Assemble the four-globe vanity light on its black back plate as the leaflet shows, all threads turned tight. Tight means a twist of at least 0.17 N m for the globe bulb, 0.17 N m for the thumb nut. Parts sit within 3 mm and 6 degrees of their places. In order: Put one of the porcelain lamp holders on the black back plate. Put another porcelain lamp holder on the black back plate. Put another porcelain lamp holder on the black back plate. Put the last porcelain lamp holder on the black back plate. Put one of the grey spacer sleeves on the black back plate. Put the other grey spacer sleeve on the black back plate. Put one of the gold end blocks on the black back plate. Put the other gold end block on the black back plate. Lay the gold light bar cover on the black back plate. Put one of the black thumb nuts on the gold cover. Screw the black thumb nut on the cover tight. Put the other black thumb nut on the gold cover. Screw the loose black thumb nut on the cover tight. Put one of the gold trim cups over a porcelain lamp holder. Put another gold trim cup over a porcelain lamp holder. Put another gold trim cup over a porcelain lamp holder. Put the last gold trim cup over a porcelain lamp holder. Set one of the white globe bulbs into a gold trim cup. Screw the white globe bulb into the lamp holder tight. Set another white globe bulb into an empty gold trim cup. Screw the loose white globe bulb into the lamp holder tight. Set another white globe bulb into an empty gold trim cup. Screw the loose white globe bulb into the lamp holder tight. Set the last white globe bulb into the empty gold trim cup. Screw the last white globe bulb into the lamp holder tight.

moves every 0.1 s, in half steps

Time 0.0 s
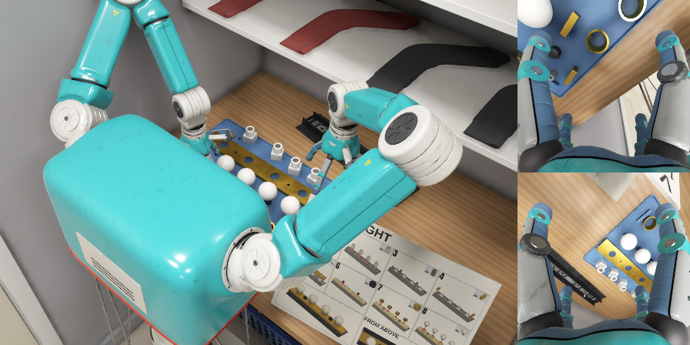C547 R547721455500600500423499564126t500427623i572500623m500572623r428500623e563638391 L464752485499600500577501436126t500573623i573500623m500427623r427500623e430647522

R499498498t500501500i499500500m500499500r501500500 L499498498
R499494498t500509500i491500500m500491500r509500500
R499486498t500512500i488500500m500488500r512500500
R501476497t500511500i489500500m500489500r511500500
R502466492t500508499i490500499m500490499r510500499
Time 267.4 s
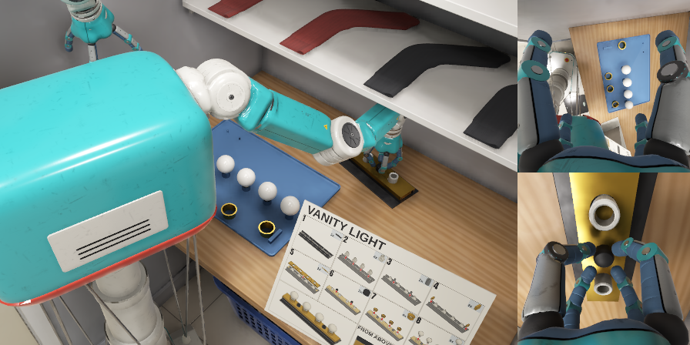C547 R591775517500600500600500499029t500479623i521500623m500521623r478500623e547704462 L422663484499593536503464593126t500573623i573500623m500427623r427500623e369585426

R499498498499398503500
R500498500501398502500
R500498500501398502500
R499498498498400501500
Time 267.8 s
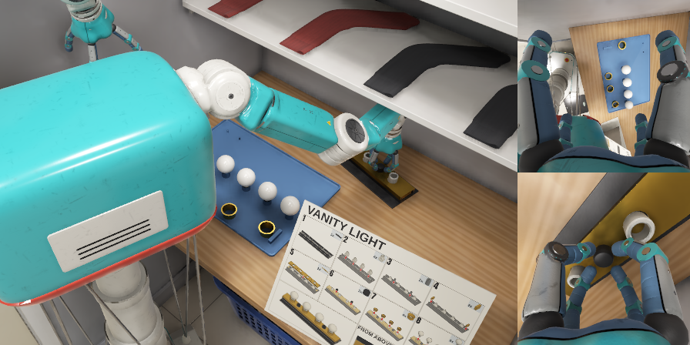C547 R591775517500600500572500569029t500479623i521500623m500521623r478500623e549701461 L423663484499593536503464593126t500573623i573500623m500427623r427500623e369585426

R500498500498400501500
R500498500499404503500
R500504500499428503500
R499508498500456500500
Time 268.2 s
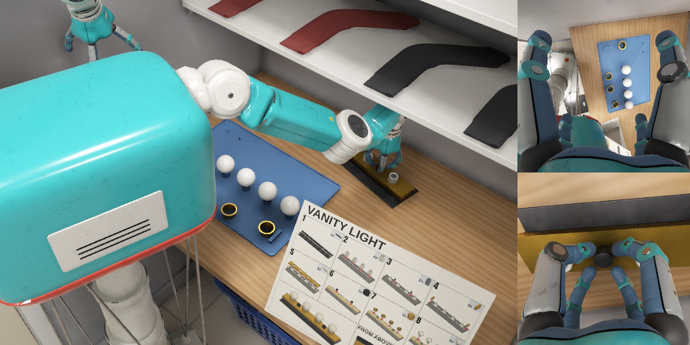C547 R591776517500600500514500599029t500479623i521500623m500521623r478500623e550699461 L423663484499593536503464593126t500573623i573500623m500427623r427500623e369585426

R500504500500480500500
R502500499500494500500
hold
hold
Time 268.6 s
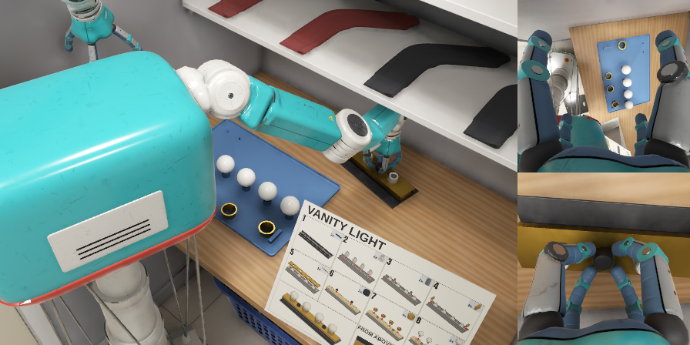C547 R591777517500600500505500600029t500479623i521500623m500521623r478500623e550700461 L423663484499593536503464593126t500573623i573500623m500427623r427500623e369585426

R499498498500504500500t500503500i496500500m500496500r504500500
R499498498500508500500t500504500i495500500m500495500r505500500
R501496497500520500500m500495500r505500500
R501498497500536500500t500504500i495500500r505500500
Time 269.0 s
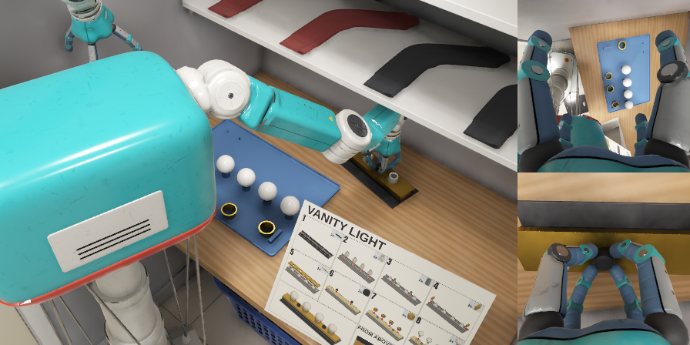C547 R591777517500600500513500599023t500482623i518500623m500519624r481500624e550700461 L423663484499593536503464593126t500573623i573500623m500427623r427500623e369585426

R499500498502564499500t500504501i499500500m500500499r500500499
R499500498501588497500t500501500m500497499r502500499
R500500500501598497500t500508496i486500493m500484493r515500493
R501500502502600499500t500516489i473500483m500471483r527500484
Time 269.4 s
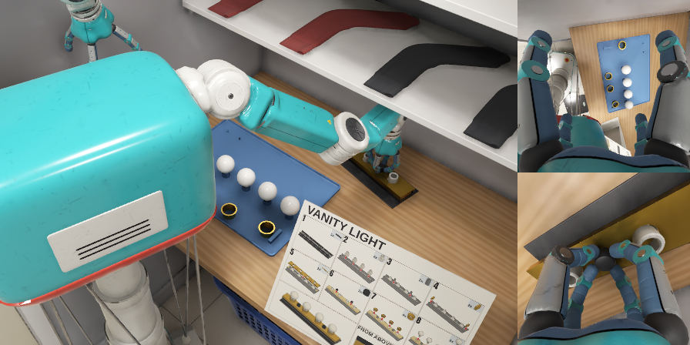C547 R591777517500600500566500575021t500484623i517500623m500519624r483500623e549702461 L422663484499593536503464593126t500573623i573500623m500427623r427500623e369585426

R502500499502600499500t500522485i466500475m500465474r534500476
R502498499501598497500m500466475r532500477
R502494499499600498500i468500477m500467476
R502494499501598497500m500468477
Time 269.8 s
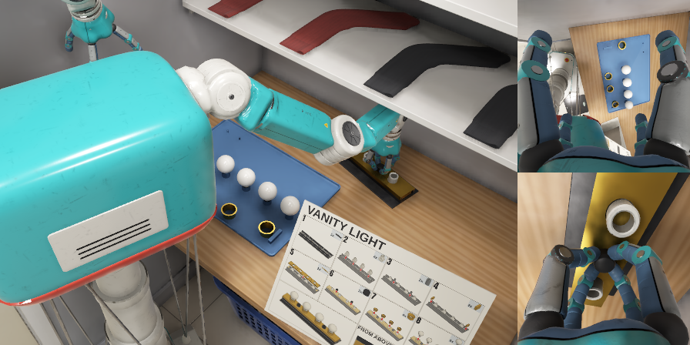C547 R591777517499600500600501510017t500486622i515500622m500516622r485500622e547704463 L423663484499593536503464593126t500573623i573500623m500427623r427500623e369585426

R502494499501588497500
R501494497501576497500
R501494497500558500500
R501494497500540500500
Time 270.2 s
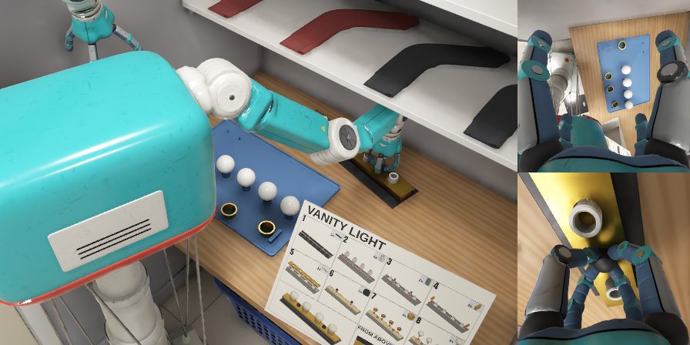C547 R591777517500600500589500454017t500486622i515500622m500516622r485500622e545706464 L423663484499593536503464593126t500573623i573500623m500427623r427500623e369585426

R501494497500522500500
hold
hold
R501494497499512498500
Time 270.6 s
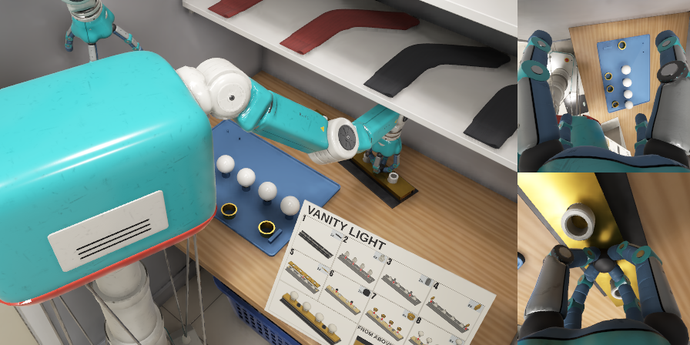C547 R591777517499600500584501445017t500486622i515500622m500516622r485500622e545706464 L423663484499593536503464593126t500573623i573500623m500427623r427500623e369585426

R501494497499524498500
R501494497500528500500
R501494497500530500500
R501494497500530500500
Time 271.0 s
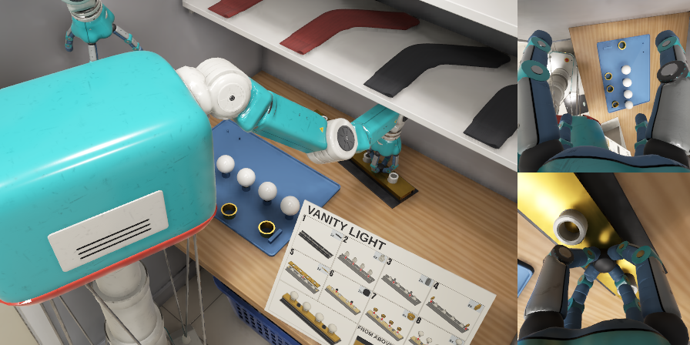C547 R591777517499600500571500429017t500486622i515500622m500516622r485500622e544707464 L423663484499593536503464593126t500573623i573500623m500427623r427500623e369585426

R501494497499530498500
R501494497499530498500
R501494497500530500500
R500494496500530500500
